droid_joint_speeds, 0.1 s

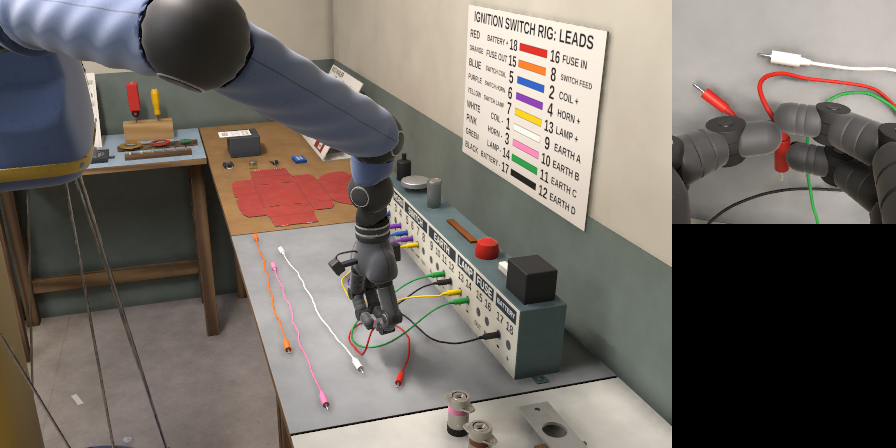R joints 94 65 -122 108 -60 -9 33, 641 -485 78, 4 1 -100, -14 99 0, 0, tips 0 -13 159, 15 3 159, -15 13 161. Torso joints 840. Base. Camera 274 -1563 737, 24 89 -37, 96 -27 -2

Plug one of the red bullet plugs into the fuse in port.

[-0.02, -0.34, 0.11, -0.61, -0.05, 0.33, 0.04, 1.00, 0.000, 0.000, 0.000, 0.000, 0.000, 0.000, 0.000, -0.010, -0.004, -0.019, -0.001, -0.001, -0.01]
